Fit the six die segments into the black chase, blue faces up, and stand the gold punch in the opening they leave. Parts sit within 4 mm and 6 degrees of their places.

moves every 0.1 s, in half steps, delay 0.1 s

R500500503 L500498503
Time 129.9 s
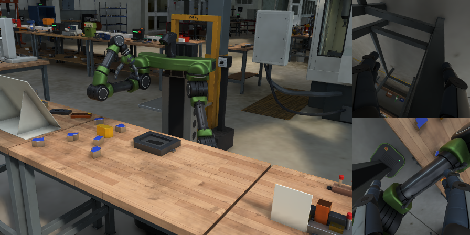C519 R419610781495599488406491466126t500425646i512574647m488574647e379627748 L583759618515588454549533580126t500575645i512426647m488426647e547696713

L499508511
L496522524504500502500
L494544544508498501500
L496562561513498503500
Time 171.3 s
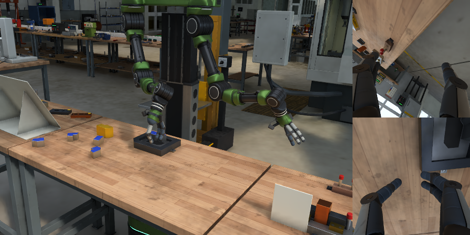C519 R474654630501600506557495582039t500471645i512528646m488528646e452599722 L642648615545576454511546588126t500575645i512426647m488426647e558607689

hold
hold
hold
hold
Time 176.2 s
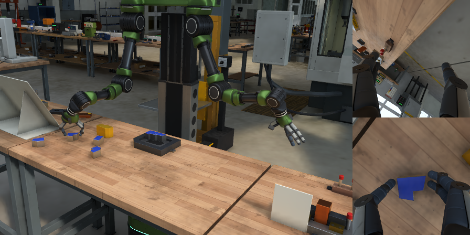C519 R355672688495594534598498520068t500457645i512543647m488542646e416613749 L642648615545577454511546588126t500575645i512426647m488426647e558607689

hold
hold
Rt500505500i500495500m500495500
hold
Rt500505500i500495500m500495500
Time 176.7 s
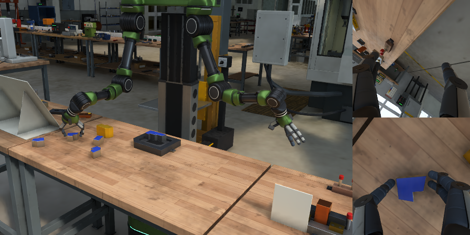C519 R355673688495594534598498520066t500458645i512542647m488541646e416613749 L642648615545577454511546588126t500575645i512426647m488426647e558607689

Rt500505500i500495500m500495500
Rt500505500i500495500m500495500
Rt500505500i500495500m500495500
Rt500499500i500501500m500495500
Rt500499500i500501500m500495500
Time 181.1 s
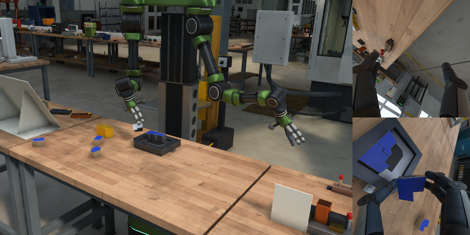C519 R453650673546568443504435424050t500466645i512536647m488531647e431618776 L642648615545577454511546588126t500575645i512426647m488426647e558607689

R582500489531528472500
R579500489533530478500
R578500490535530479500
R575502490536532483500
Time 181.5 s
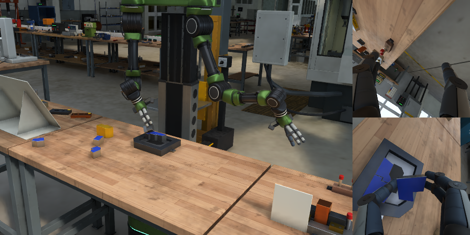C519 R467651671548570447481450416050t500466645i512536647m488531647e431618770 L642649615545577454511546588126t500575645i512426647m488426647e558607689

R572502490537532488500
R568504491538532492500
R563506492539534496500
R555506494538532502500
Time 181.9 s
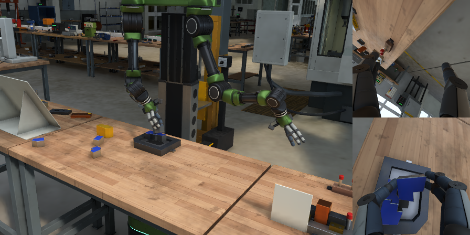C519 R479652668545577454462470413050t500466645i512536647m488531647e433617763 L642648615545577454511546588126t500575645i512426647m488426647e558607689

R541504497540528508500
R529504497539522512500
R522504498538518515500
R514506498533514514500
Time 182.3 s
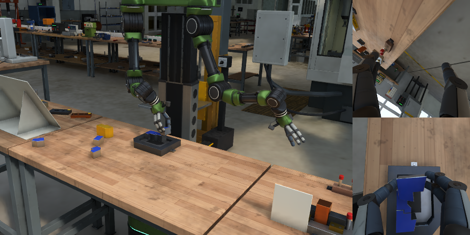C519 R486654667535587466448487415050t500466645i512536647m488531647e436616755 L642649615545577454511546588126t500575645i512426647m488426647e558607689

R510510500525510511500
R504510502516506507500
R500508503508502504500
hold
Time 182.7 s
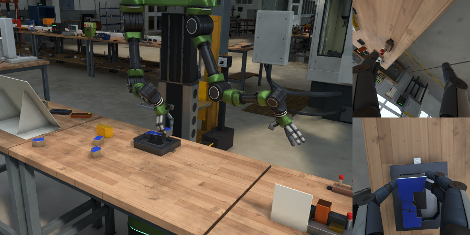C519 R488656667527594478443497418050t500466645i512536647m488531647e439613748 L642649615545577454511546588126t500575645i512426647m488426647e558607689

hold
hold
hold
R501498502501500504500
R503498500502500509500
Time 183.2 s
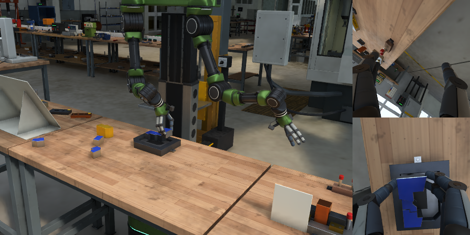C519 R488657667527594479443498418050t500466645i512536647m488531647e439613747 L642649615545577454511546588126t500575645i512426647m488426647e558607689

R504500502503500510500
R504500502503500510500
R500504503
R500506503
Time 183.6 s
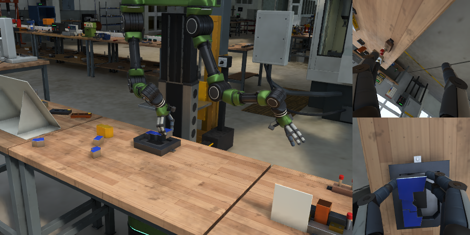C519 R489658667522596481443496418050t500466645i512536647m488531647e440612745 L642649615545577454511546588126t500575645i512426647m488426647e558607689

R498510504
R500512503
R500522503
R500530503
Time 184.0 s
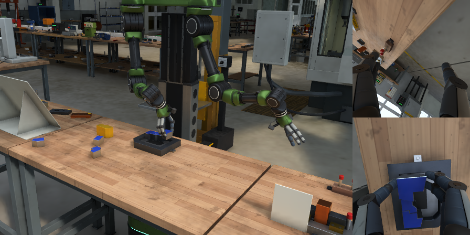C519 R489660667521596481444496418050t500466645i512536647m488531647e440612745 L642648615545577454511546588126t500575645i512426647m488426647e558607689

R500534503
R498532504
R498522504
R499514506
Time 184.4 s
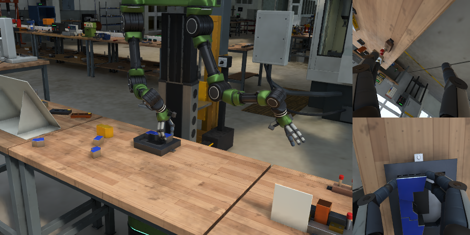C519 R489665666521596481444496418050t500466645i512536647m488531647e440613745 L642649615545577454511546588126t500575645i512426647m488426647e558607689

R502506506
R502502506
R502500506t500528492m500475492
hold
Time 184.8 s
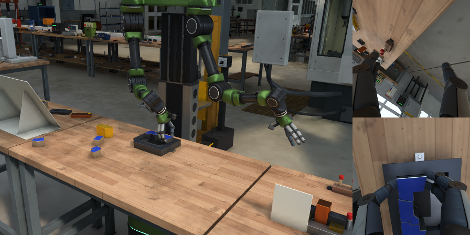C519 R489668667521596481444496418050t500466645i512536647m488531647e440613745 L642648615545577454511546588126t500575645i512426647m488426647e558607689

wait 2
R500502503t500522494i500481496m500481494
Rt500507499i500493499m500493499
Rt500499500i500501500m500501500
Rt500498500i500502500m500502500
Rt500497500i500503500m500503500
Rt500496500i500504500m500504500
Rt500492501i500506500m500510500
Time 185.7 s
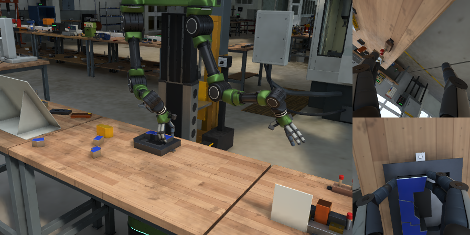C519 R489668667521596481444496418056t500463645i512539647m488534647e440613745 L642649615545577454511546588126t500575645i512426647m488426647e558607689

Rt500491501i500504500m500508500
Rt500491501i500501500m500505500
Ri500499500
Rt500495500
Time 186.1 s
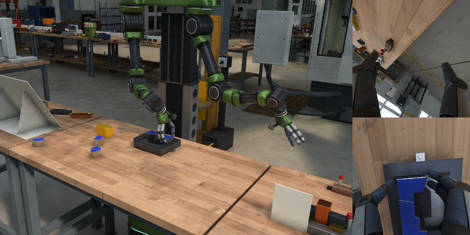C519 R489668667521596481444496418068t500457645i512544647m488542647e440613745 L642648615545577454511546588126t500575645i512426647m488426647e558607689

hold
hold
R500478503t500499501
R498458504497500500500
R490446503486498496500t500502500
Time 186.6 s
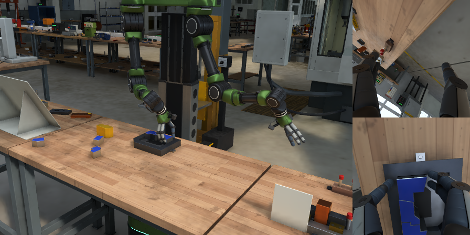C519 R489667667521596481444496418072t500453645i512543647m488542647e440613745 L642649615545577454511546588126t500575645i512426647m488426647e558607689

R477452506475494492500t500503500
R454464507465488490500t500503500
R430472506460484492500t500502500
R400476505459482500500
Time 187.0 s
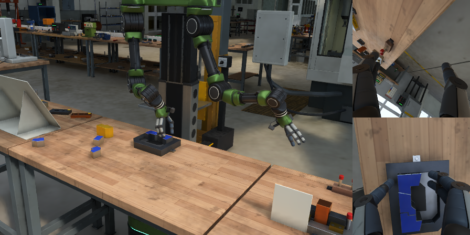C519 R487660667525593472446489417070t500455646i512543647m488542647e438614751 L642649615545577454511546588126t500575645i512426647m488426647e558607689

R378480503458482509500
R365482503463484518500
R358486504465486524500
R358488504469488531500
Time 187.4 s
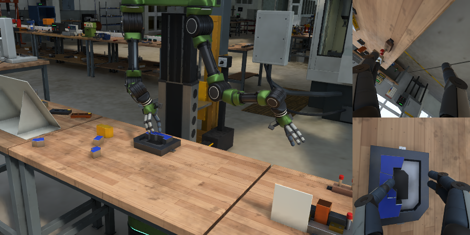C519 R469656667527585454454469416069t500456646i512543647m488542647e433617762 L642648615545577454511546588126t500575645i512426647m488426647e558607689

R356492505473490536500
R356494502476492540500
R356494502480494542500
R355494501487496544500
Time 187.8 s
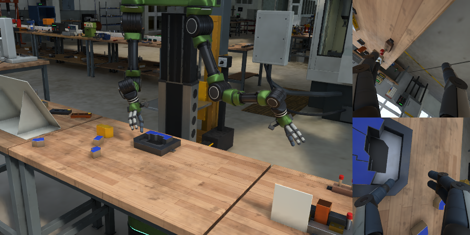C519 R446655667516580442467449420069t500456646i512543647m488542647e431618770 L642648615545577454511546588126t500575645i512426647m488426647e558607689

R356496502491498546500
R355496501498500548500
R357498500503500547500
R357498500508500548500
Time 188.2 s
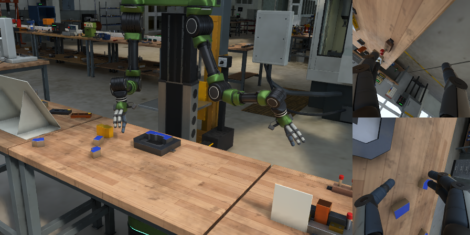C519 R423654667498578437483438423069t500456646i512543647m488542647e430618772 L642648615545577454511546588126t500575645i512426647m488426647e558607689

R357500500513500544500
R355500498517498543500
R354500496520498540500
R354500496525496536500
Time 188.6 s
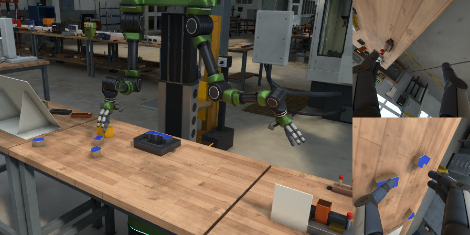C519 R399654666480579442499440420069t500456646i512543647m488542647e429617767 L642648615545577454511546588126t500575645i512426647m488426647e558607689

R355500498530494533500
R354500496531492528500
R354502496533492524500
R353504498532490520500
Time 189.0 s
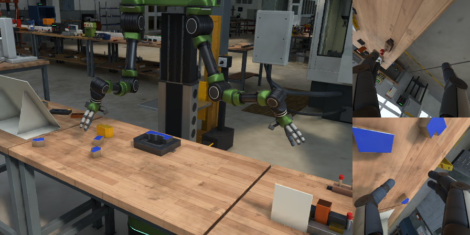C519 R373654666466582454513456411069t500456646i512543647m488542647e423615754 L642648615545577454511546588126t500575645i512426647m488426647e558607689

R353506498534488516500
R353506498533486512500
R353508498533484509500
R353510498534482503500
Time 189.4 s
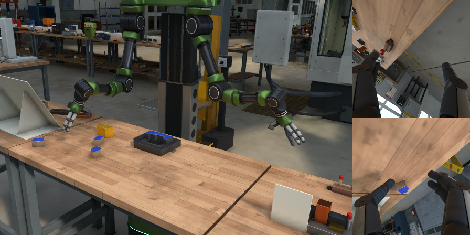C519 R352655665462586466522472406069t500456646i512543647m488542647e416612745 L642648615545577454511546588126t500575645i512426647m488426647e558607689

R355514498533478499500
R368516498530478493500
R385522499528478490500
R419528500519482492500
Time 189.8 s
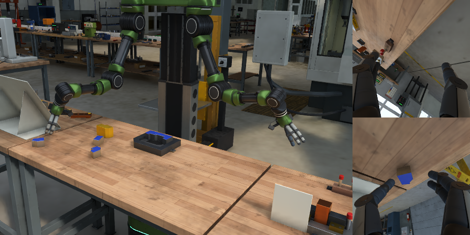C519 R329658665465591478532490406069t500456646i512543647m488542647e402603733 L642648615545577454511546588126t500575645i512426647m488426647e558607689

R452532501510488497500
R480526504
R493516504501496502500
hold
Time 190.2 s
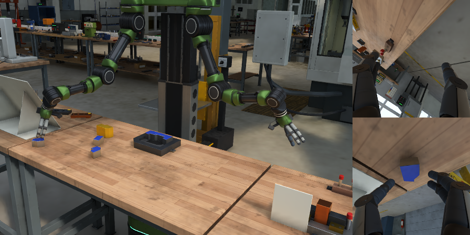C519 R319663665470594484539497408069t500456646i512543647m488542647e394596726 L642648615545577454511546588126t500575645i512426647m488426647e558607689

hold
hold
hold
R498512501t500505500i500495500m500495500
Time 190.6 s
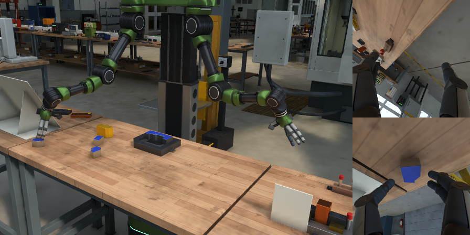C519 R318664665470594484540497409069t500456646i512543647m488542647e394595726 L642649615545577454511546588126t500575645i512426647m488426647e558607689

R500524500
R500534500i500495500m500495500
R500538500t500501500i500499500m500499500
R500536503t500508498i500494499m500494499
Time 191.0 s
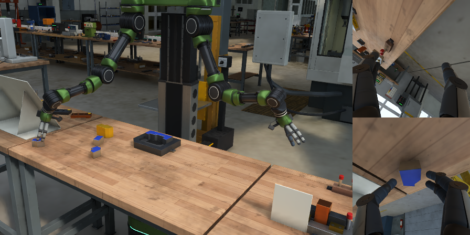C519 R318668665470594484540497409060t500460646i512538647m488538647e393594725 L642648615545577454511546588126t500575645i512426647m488426647e558607689

R501534504t500503500i500498500m500498500
R501522504t500509499i500493499m500493499
Rt500498500i500500501m500501500
Rt500498500i500501500
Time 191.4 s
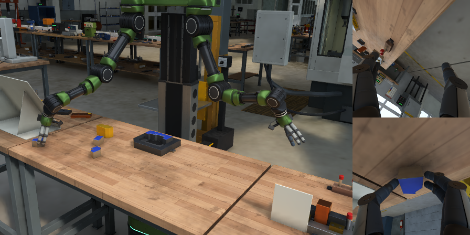C519 R318673665470594484540497409049t500467645i512534646m488533646e392593723 L642648615545577454511546588126t500575645i512426647m488426647e558607689

R500500503
hold
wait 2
Rt500505500i500495500m500495500
hold
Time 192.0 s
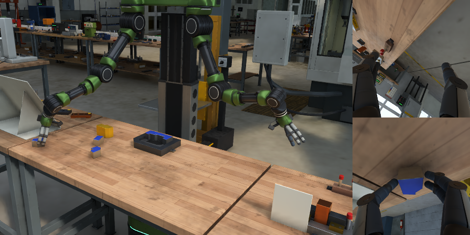C519 R318673664470594484540497409054t500464645i512536646m488535646e392592723 L642648615545577454511546588126t500575645i512426647m488426647e558607689

hold
Rt500505500i500495500m500495500
Ri500495500m500495500
Rt500499500
Rt500505499
Rt500517495i500489497m500488497
Rt500528490i500481494m500481494
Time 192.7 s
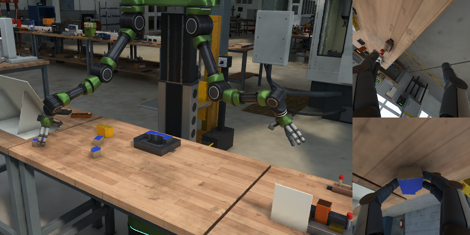C519 R319673664470594484540497409043t500468645i512529647m488529647e392592723 L642649615545577454511546588126t500575645i512426647m488426647e558607689

Rt500529489i500479493m500478493
R500488503500502500500t500529489i500478493m500477493
R503470503498504501500
R510458502495510507500t500528490
R521452501487518513500
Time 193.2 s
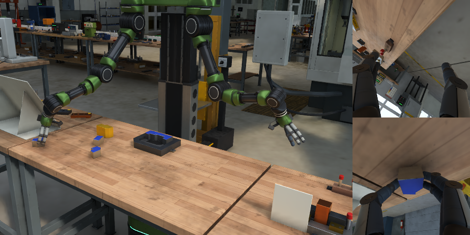C519 R319673665470594484540497408040t500471644i512528646m488529646e392593724 L642648615546576454511546588126t500575645i512426647m488426647e558607689

R535454502480526517500
R549458503476532518500
R561464501473536517500
R572470500472540516500
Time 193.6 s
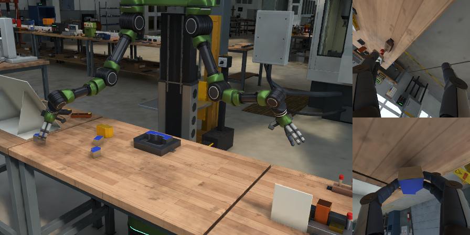C519 R324665664459589479527490404040t500471644i512529646m488529646e401601731 L642648615546576454511546588126t500575645i512426647m488426647e558607689

R578474500471540511500
R582476499470540507500
R587478498467540504500
R590478498467540501500
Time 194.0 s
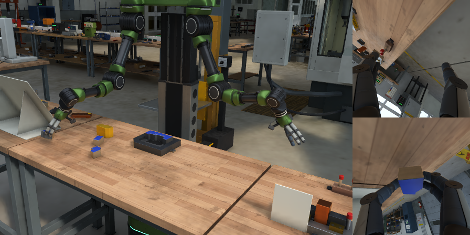C519 R335661664449583476508477403040t500471644i512528646m488529646e408606735 L642648615546577454511546588126t500575645i512426647m488426647e558607689

R594480500467538498500
R595482499466538497500
R598484499465536493500
R598484499465536490500
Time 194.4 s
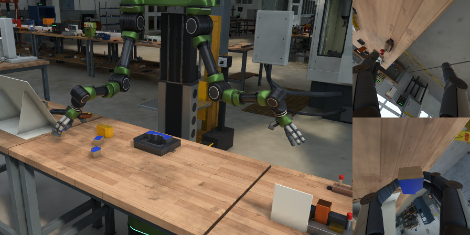C519 R351658663443578473485458411040t500471644i512528646m488528646e417611742 L642648615545577454511546588126t500575645i512426647m488426647e558607689

R598484499464534485500
R600486498465534483500
R600486498466532478500
R600486498468532477500
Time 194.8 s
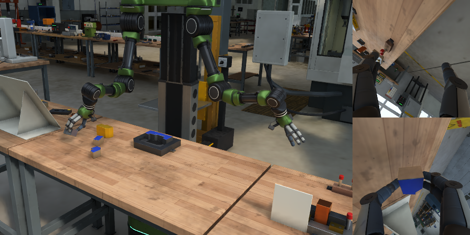C519 R365657662443576469468445423040t500471644i512528646m488528646e421613747 L642648615546577454511546588126t500575645i512426647m488426647e558607689

R602486498470530473500
R602488498473530471500
R602488498476528465500
R602488498481528464500
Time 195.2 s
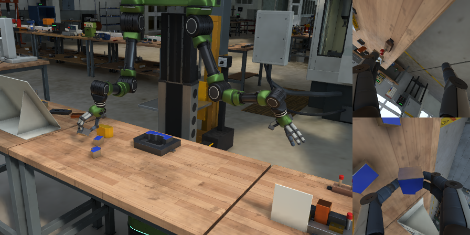C519 R382655661448578466447439441040t500471644i512528646m488528646e424615752 L642648615545577454511546588126t500575645i512426647m488426647e558607689

R601488497485528460500
R601488497490528459500
R600490495495528457500
R600490495500528459500
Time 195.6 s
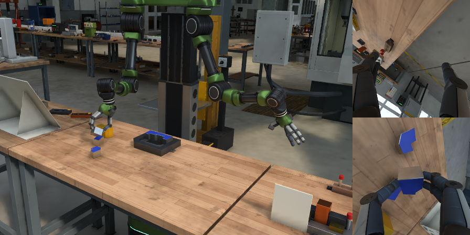C519 R399654660459585466427447456040t500471644i512528646m488528646e426615754 L642648615545577454511546588126t500575645i512426647m488426647e558607689

R600490495505530459500
R597490495508530460500
R597490495514530460500
R594492495515530462500
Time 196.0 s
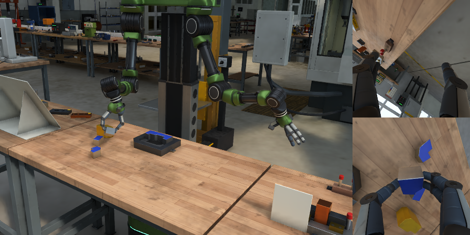C519 R417653659476594474409469471040t500471644i512528646m488528646e427615751 L642649615545577454511546588126t500575645i512426647m488426647e558607689

R594492495517532465500
R596494496520534468500
R594492495521534469500
R596494496524536472500
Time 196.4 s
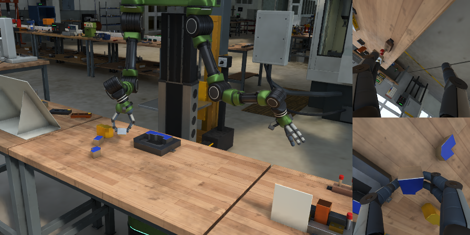C519 R431653658490598485402487484040t500471644i512528646m488528646e428614748 L642648615545577454511546588126t500575645i512426647m488426647e558607689

R594494495525536474500
R593496496526538478500
R591498494526538481500
R589498494527540485500
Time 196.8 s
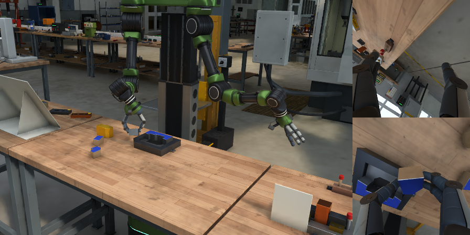C519 R447653657503600500400503504040t500471644i512529646m488529646e430612743 L642649615545577454511546588126t500575645i512426647m488426647e558607689

R587498495528540487500
R583498496529540491500
R580500496529540494500
R573502497530540499500
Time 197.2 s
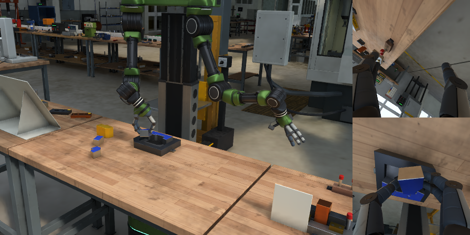C519 R461653656511598514404507526040t500471644i512529646m488529646e433611739 L642649615545577454511546588126t500575645i512426647m488426647e558607689

R564502496527540501500
R554504497524538504500
R543506498518532503500
R528510500511524504500
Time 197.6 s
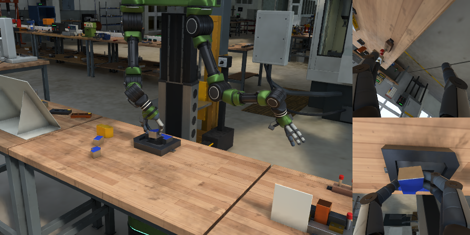C519 R472654655516595526412501548040t500471644i512529646m488529646e436609735 L642649615545577454511546588126t500575645i512426647m488426647e558607689

R515510503506516501500
R505508503
R501502504500504500500
R500498503
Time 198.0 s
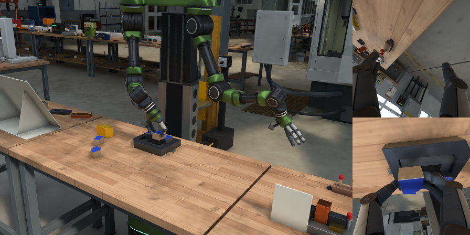C519 R476657655518594530418497557040t500471644i512529646m488529646e438608734 L642649615545577454511546588126t500575645i512426647m488426647e558607689

hold
hold
R500500503503498497500
R501502502506496498500
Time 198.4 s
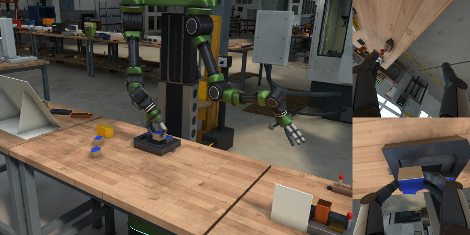C519 R476657655517594529418497558040t500471644i512529646m488529646e438609734 L642649615545577454511546588126t500575645i512426647m488426647e558607689

R500506500
R500506500
R500508500
R500508503
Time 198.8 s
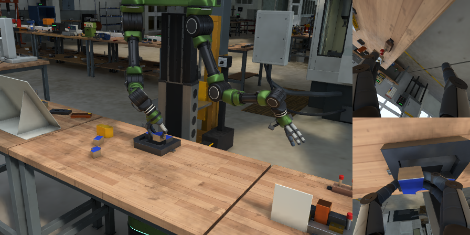C519 R477659655518593532417496556040t500471644i512529646m488529646e438608733 L642649615545577454511546588126t500575645i512426647m488426647e558607689

R500514503
R498520504
R498530504
R498534501
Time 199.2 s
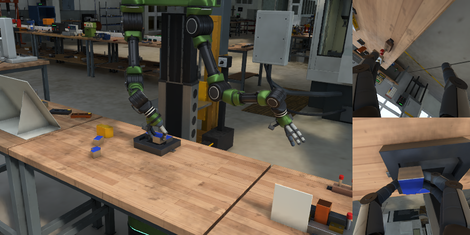C519 R477663655518593532417496556040t500471644i512529646m488529646e438608733 L642648615545577454511546588126t500575645i512426647m488426647e558607689

R498528501t500527491i500477493m500476492
R500520500
R500512500
R500506500
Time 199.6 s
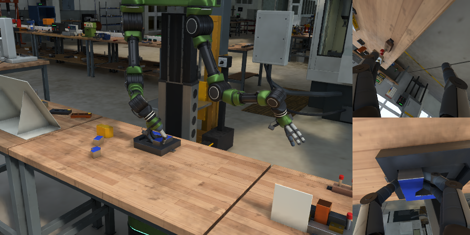C519 R477667655518593532417496556040t500471645i512528646m488528646e438607732 L642649615545577454511546588126t500575645i512426647m488426647e558607689

R500502500
hold
hold
hold
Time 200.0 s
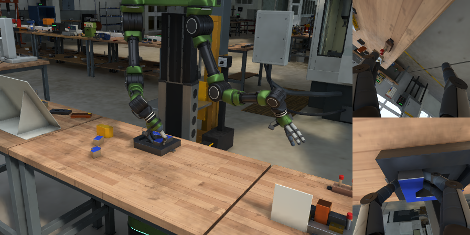C519 R477668654518593532417497556040t500471645i512529646m488529646e438607732 L642648615545576454511546588126t500575645i512426647m488426647e558607689

R500502503t500514496i500488497m500488496
Rt500499500i500499500m500499500
Rt500498500i500501500m500501500
Rt500497500i500502500m500502500
Rt500496501i500503500m500503500
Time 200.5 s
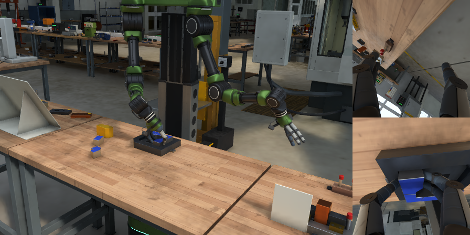C519 R477668654518593532417497556043t500470644i512531647m488531647e438607732 L642648615545576454511546588126t500575645i512426647m488426647e558607689

Rt500494501i500505500m500505500
Rt500493501
Rt500492501
Rt500492501i500501500m500501500
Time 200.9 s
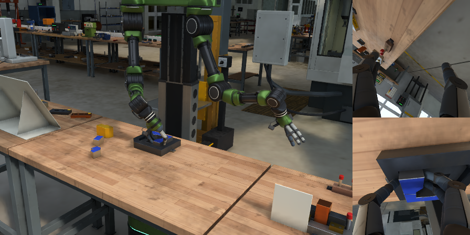C519 R477668654518593532417497556051t500466645i512535647m488535647e438607732 L642648615545576454511546588126t500575645i512426647m488426647e558607689

Rt500493501
hold
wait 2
R498482504
R492460506498498501500
